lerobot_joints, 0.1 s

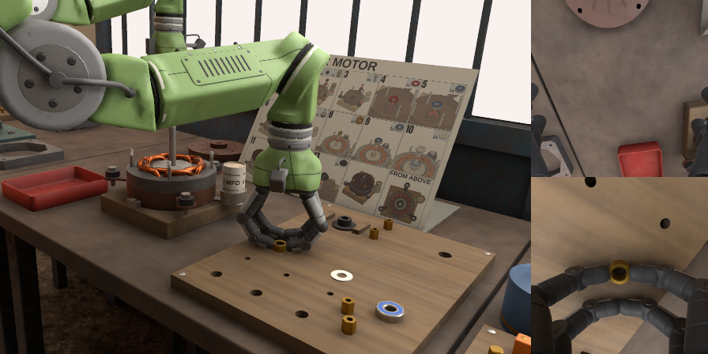R joints -2 -21 50 68 41 -120 -93, 440 -185 -3, 0 0 -100, -72 69 0, 14, tips 18 -15 130, 18 16 130, -18 6 130, -18 -6 130. L joints 15 -22 81 47 129 136 -149, 472 300 124, 0 0 -100, 11 -99 0, 126, tips 19 87 139, 18 -86 139, -18 -86 139, -18 86 139. Torso joints 726. Base. Camera 40 -710 307, 54 78 -30, 83 -55 6
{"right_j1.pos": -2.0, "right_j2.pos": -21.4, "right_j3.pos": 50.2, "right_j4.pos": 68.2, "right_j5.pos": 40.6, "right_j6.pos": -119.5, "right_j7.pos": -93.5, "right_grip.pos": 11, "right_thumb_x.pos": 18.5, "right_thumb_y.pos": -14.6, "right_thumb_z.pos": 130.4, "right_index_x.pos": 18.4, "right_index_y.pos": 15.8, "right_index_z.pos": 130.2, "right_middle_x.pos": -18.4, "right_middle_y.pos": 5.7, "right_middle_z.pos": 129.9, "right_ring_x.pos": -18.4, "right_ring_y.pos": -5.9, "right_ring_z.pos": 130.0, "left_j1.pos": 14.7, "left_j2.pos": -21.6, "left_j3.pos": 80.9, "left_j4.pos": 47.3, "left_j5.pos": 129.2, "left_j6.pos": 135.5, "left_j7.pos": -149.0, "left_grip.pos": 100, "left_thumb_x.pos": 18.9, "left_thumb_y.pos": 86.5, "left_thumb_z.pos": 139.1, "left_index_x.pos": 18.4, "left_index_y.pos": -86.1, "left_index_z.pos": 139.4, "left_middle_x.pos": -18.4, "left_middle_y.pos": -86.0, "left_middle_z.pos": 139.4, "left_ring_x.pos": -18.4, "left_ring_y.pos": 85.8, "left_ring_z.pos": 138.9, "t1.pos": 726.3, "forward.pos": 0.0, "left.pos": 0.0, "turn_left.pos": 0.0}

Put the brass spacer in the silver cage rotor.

{"right_j1.pos": -2.1, "right_j2.pos": -22.0, "right_j3.pos": 51.7, "right_j4.pos": 68.5, "right_j5.pos": 41.7, "right_j6.pos": -121.4, "right_j7.pos": -92.3, "right_grip.pos": 0, "right_thumb_x.pos": 18.5, "right_thumb_y.pos": -9.0, "right_thumb_z.pos": 128.0, "right_index_x.pos": 18.4, "right_index_y.pos": 7.1, "right_index_z.pos": 126.6, "right_middle_x.pos": -18.4, "right_middle_y.pos": -1.3, "right_middle_z.pos": 125.6, "right_ring_x.pos": -18.4, "right_ring_y.pos": 2.1, "right_ring_z.pos": 125.7, "left_j1.pos": 14.7, "left_j2.pos": -21.6, "left_j3.pos": 80.9, "left_j4.pos": 47.3, "left_j5.pos": 129.2, "left_j6.pos": 135.5, "left_j7.pos": -149.0, "left_grip.pos": 100, "left_thumb_x.pos": 18.9, "left_thumb_y.pos": 87.0, "left_thumb_z.pos": 138.5, "left_index_x.pos": 18.4, "left_index_y.pos": -86.3, "left_index_z.pos": 139.1, "left_middle_x.pos": -18.4, "left_middle_y.pos": -86.0, "left_middle_z.pos": 139.6, "left_ring_x.pos": -18.4, "left_ring_y.pos": 85.8, "left_ring_z.pos": 138.9, "t1.pos": 726.3, "forward.pos": 0.1, "left.pos": 0.0, "turn_left.pos": 0.0}
